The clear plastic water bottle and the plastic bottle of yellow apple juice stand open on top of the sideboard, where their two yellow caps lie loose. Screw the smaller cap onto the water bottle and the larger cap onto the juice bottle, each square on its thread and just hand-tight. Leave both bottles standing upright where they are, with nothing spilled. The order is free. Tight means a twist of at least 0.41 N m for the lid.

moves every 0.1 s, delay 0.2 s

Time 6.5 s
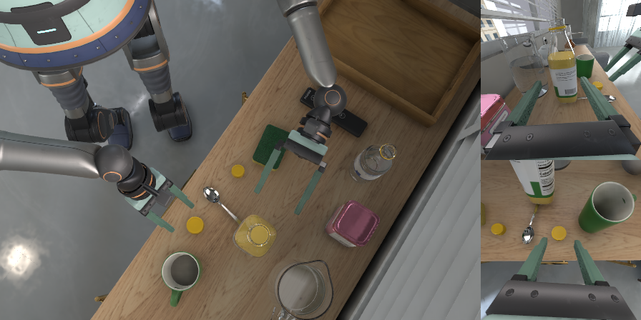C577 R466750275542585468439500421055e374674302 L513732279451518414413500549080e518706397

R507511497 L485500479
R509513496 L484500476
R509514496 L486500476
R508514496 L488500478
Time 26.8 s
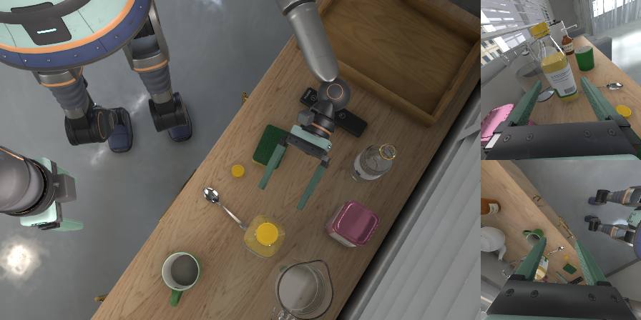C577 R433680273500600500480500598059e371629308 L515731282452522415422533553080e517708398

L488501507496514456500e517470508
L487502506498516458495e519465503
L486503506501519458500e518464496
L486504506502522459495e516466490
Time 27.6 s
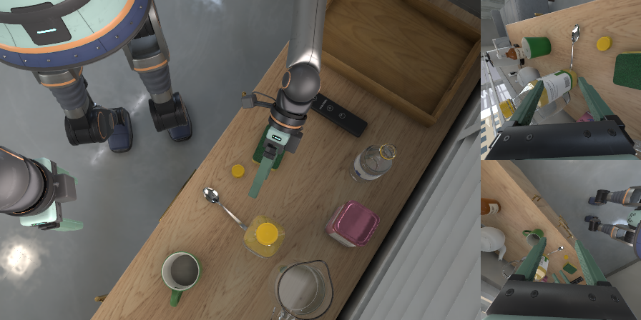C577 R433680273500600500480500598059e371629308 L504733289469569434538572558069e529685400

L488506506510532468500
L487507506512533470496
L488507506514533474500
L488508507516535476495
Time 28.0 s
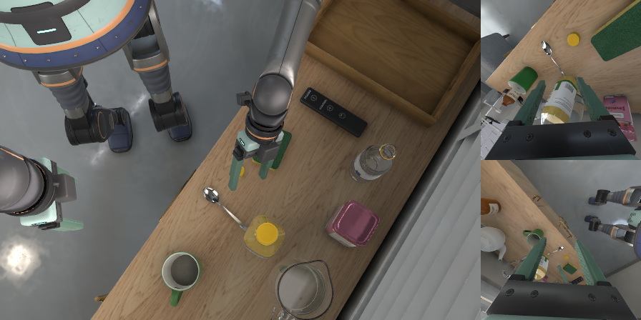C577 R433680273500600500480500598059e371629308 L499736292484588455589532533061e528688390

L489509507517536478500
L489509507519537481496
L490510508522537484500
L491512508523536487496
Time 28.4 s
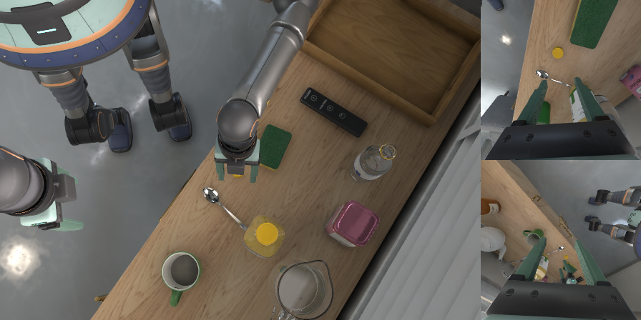C577 R433680273500600500480500598059e371629308 L493740295504599485597493476052e522694368

L493513508523533490500e486492465
L496513507521528493500e491483470
L500513507517518495500e492486477
L501513507512508496500e492493484
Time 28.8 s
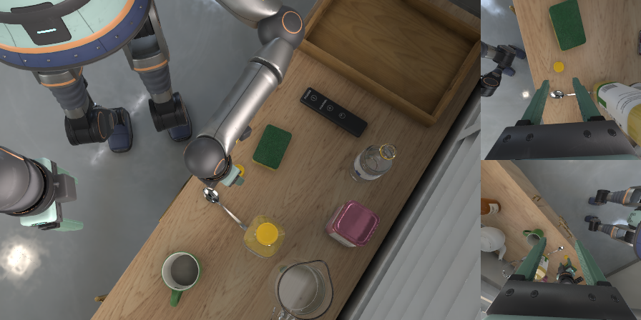C577 R433680273500600500480500598059e371629308 L491744298519598510574493434048e516693356

L501509504506503498500e495497491
L500503501502501499497
L500500501500500500497
L500500500
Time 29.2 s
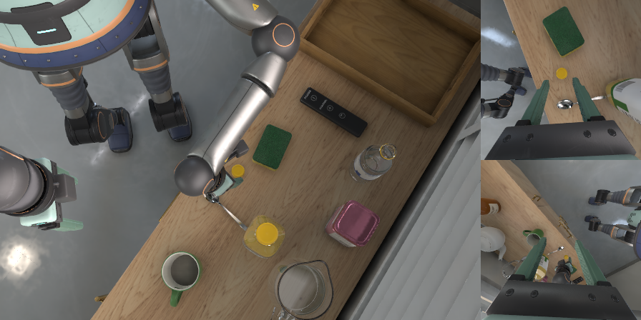C577 R433680273500600500480500598059e371629308 L491748300526594523565500424047e513689348

hold
hold
hold
L503508502
L506517504
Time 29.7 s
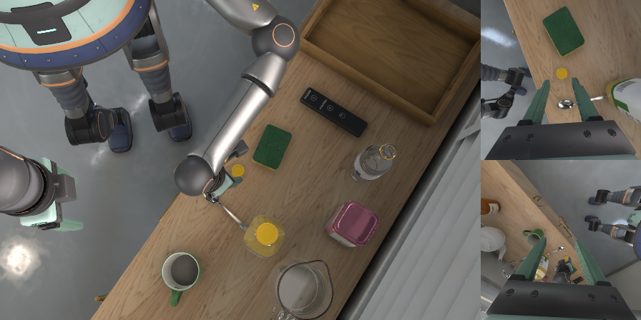C577 R433680273500600500480500598059e371629308 L491748300526594522565500424045e513689348

L508523505
L509524505
L507520505
L505514504
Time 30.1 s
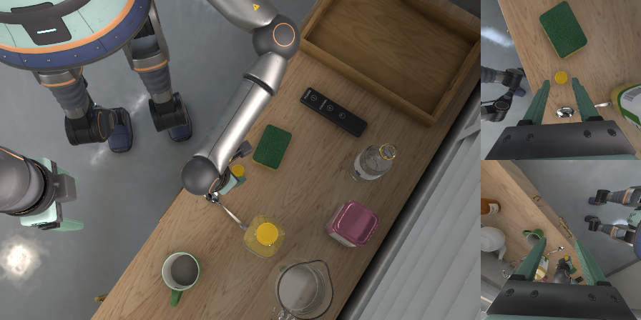C577 R433680273500600500480500598059e371629308 L494756301526594522565500424045e514691350

L502508502
hold
hold
L499499500500500500460
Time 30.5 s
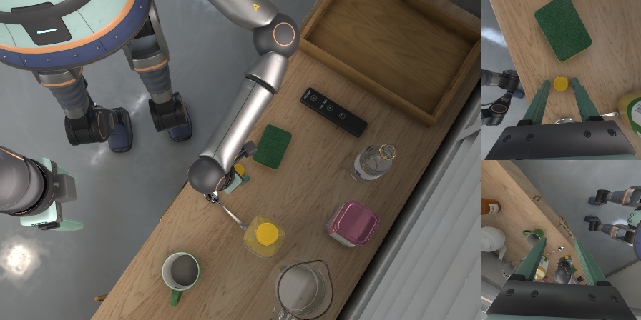C577 R433680273500600500480500598059e371629308 L496761302526594522565500424045e514693352

L500499500500500500460
L500500500500500500460
L500500500500500500465
hold
hold
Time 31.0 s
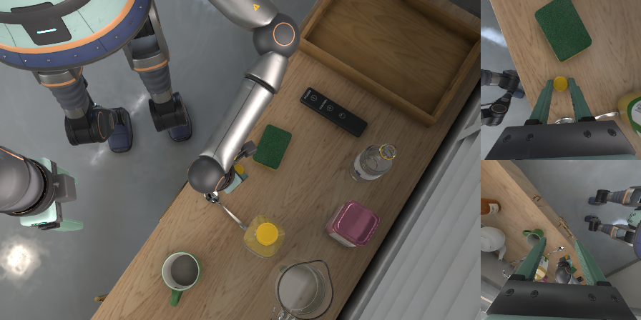C577 R433680273500600500480500598059e371629308 L496761302526594522565500424031e514693352

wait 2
L499490499
L499479498
L504467498500503500500
L511459499500508500500
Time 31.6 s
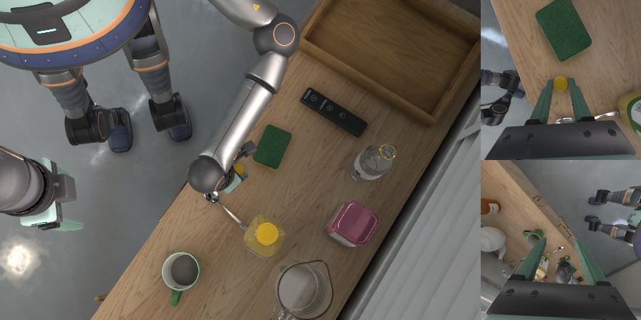C577 R433680273500600500480500598059e371629308 L495760302526594522565500424031e514692352

L524455500500516500500
L535456502500523500500
L543458503500527500500
L546460505500528499500
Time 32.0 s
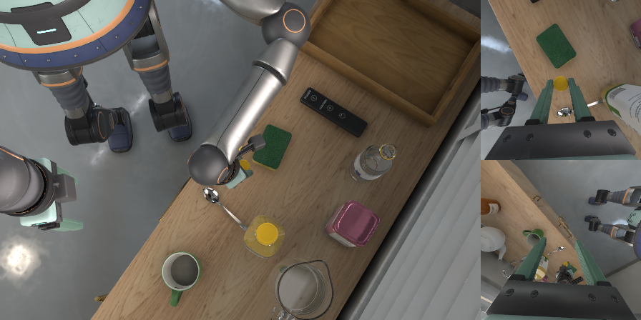C577 R433680273500600500480500598059e371629308 L501743302528594518555500416031e519685354

L546461505500529499500
L546461504500530499500
L546461504500530500500
L545462504500529500500
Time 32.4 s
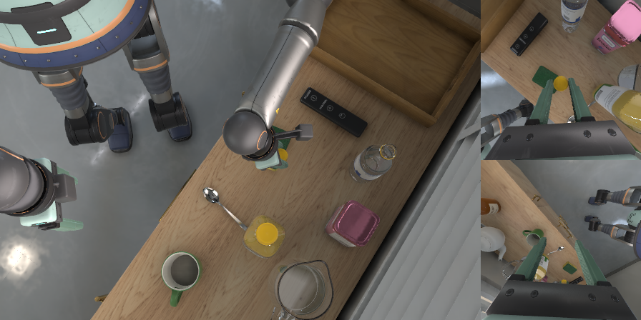C577 R433680273500600500480500598059e371629308 L520725304534594505515500401031e528674367

L547463504500530499500
L547467505500529499500
L546476505500526499500
L542486505500523499500
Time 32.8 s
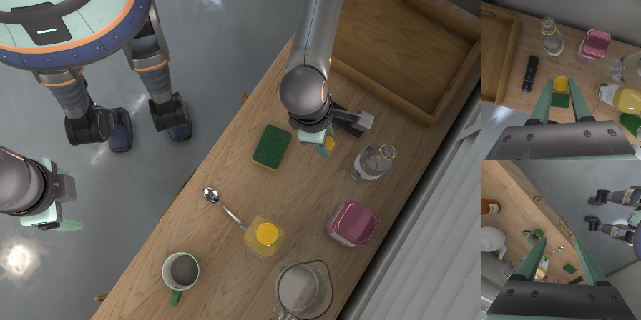C577 R433680273500600500480500598059e371629308 L541708305532594490471500404031e532667381

L533495504500517499500
L524500503500511499500
L513502501500506499500
L503501500
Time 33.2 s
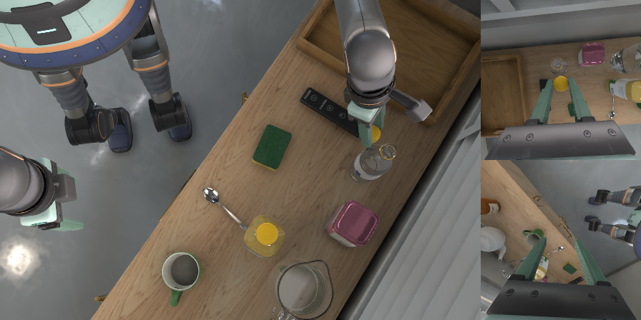C577 R433680273500600500480500598059e371629308 L558701307527594480441500419031e533664388

hold
hold
L506505495
L512510489
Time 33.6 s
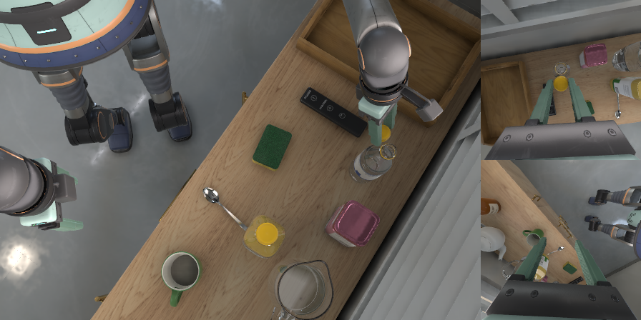C577 R433680273500600500480500598059e371629308 L562702307527594478437500422031e533664389

L515512487
L514512489e500500488
L509510493
L503508497
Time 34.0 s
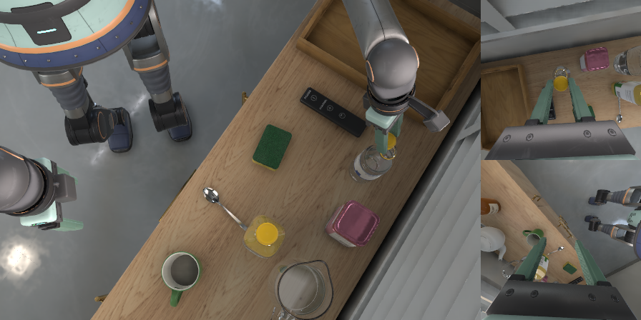C577 R433680273500600500480500598059e371629308 L566705303526594479437500423031e532665384

L500508500
L500507501
hold
L500501500
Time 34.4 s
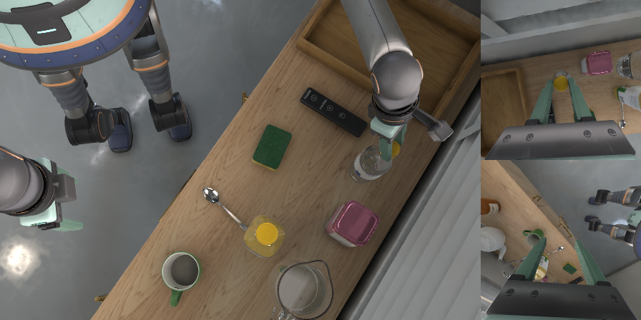C577 R433680273500600500480500598059e371629308 L568709301527594478437500422031e532665383

hold
L500500500
hold
L500501500
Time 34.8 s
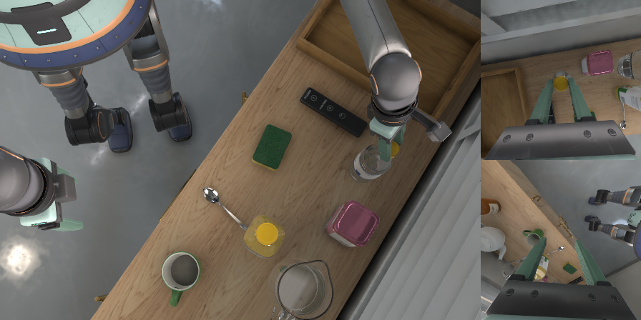C577 R433680273500600500480500598059e371629308 L568710302526594478437500422031e532666383

L500501500500500500519
hold
L500501500
hold
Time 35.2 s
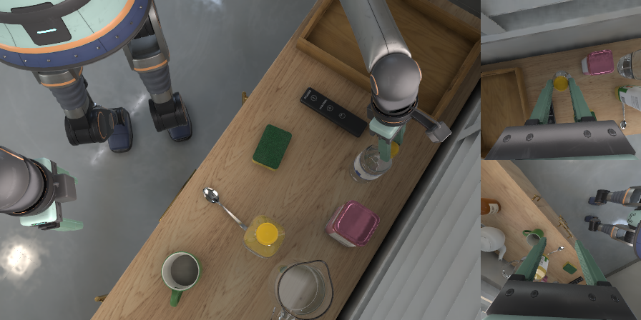C577 R433680273500600500480500598059e371629308 L568710302526594479437500422035e532666383

L500499500
L498491501
L496482503499500499504
L493478504495498494500
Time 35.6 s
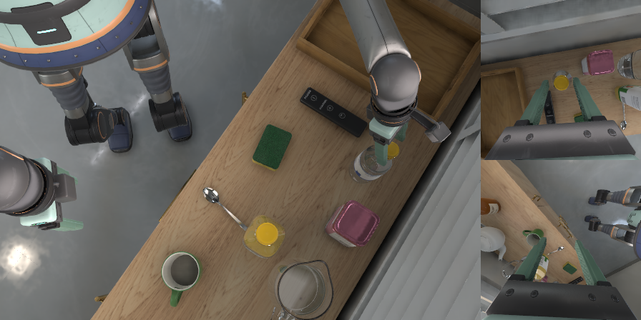C577 R433680273500600500480500598059e371629308 L568711302526594479437500422050e532666383

L490478505491497488509
L489483505489496484500
L489490504487496482515
L489502504486495480500
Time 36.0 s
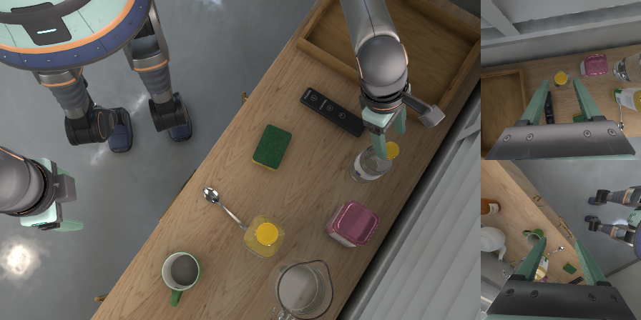C577 R433680273500600500480500598059e371629308 L565702303536589472439500421050e533664390

L488515505487495480509
L487529506487496479500
L487540506487496479504
L488546505488496480500
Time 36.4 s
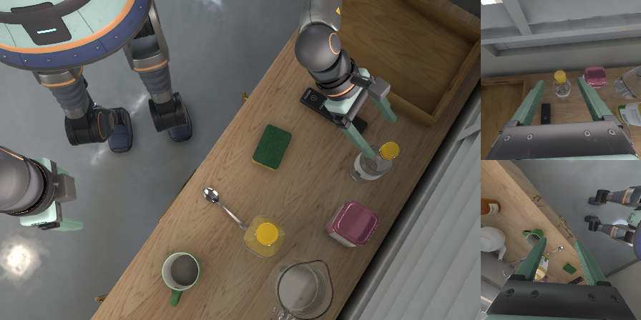C577 R433680273500600500480500598059e371629308 L560703306562567460445501416071e532662401

L489547505489496481504
L490544505491496483500
L492539504492497486500
L494529503494498490500
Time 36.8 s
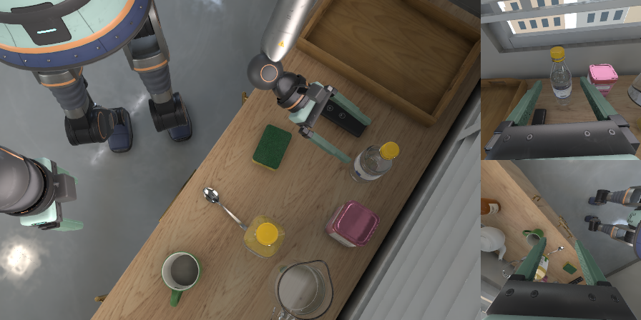C577 R433680273500600500480500598059e371629308 L555722309581537455451501413079e532669395

L495520502496498493500
L498510501498499496500
hold
hold
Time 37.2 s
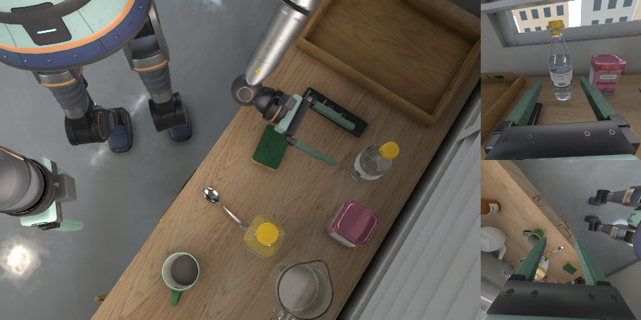C577 R433680273500600500480500598059e371629308 L552735310587518455454500411079e530681386

hold
hold
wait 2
L501499500
hold
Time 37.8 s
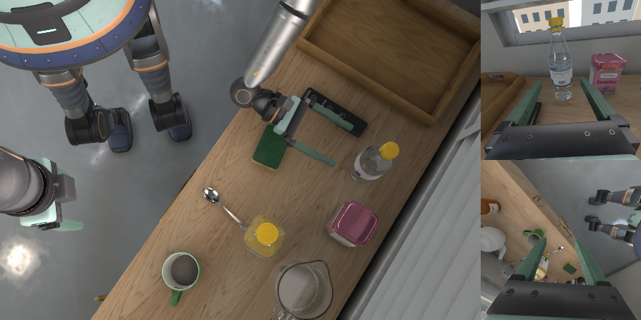C577 R433680273500600500480500598059e371629308 L552736310588517455454500411079e530682385

hold
hold
L508501495
L517502491
L525502487
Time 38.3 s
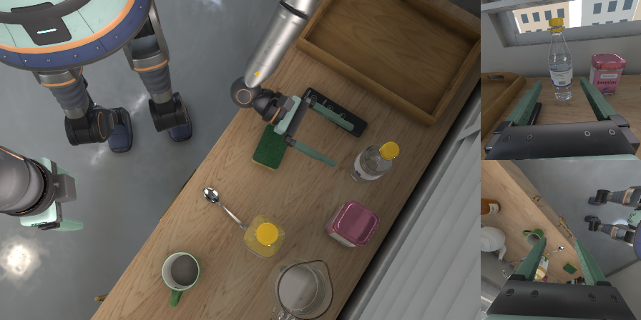C577 R433680273500600500480500598059e371629308 L552736310588517455454500411079e530682385

L529501485e500497494
L530501485
L528500486
L523500489
